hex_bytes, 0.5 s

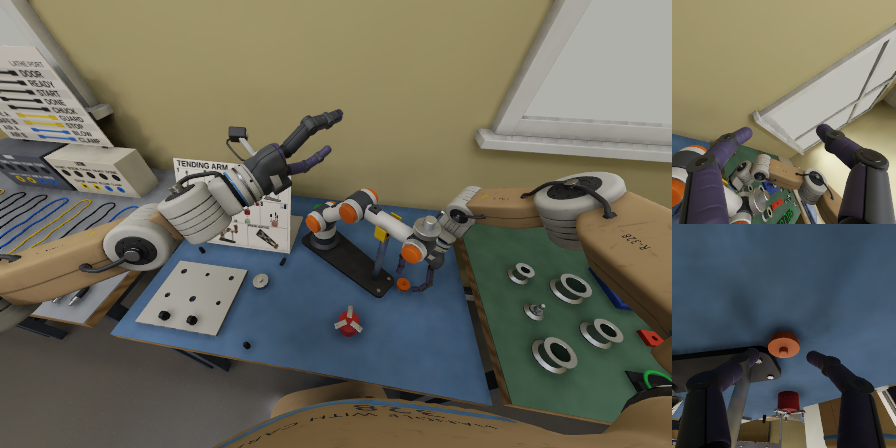R 227 638 353, -37 90 -21, 49 0 -87, 54, tips 0 -37 146, 0 34 146. L -12 179 369, 76 -16 63, 20 -86 -47, 74, tips 0 46 146, 0 -45 146. Base. Head -9 47. Camera 663, 0 73 68, 100 0 0

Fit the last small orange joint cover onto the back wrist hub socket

83C7FF8E38008008008E48008128068007FC8078037FF7FC80080080068B800800800800800800800800800800800
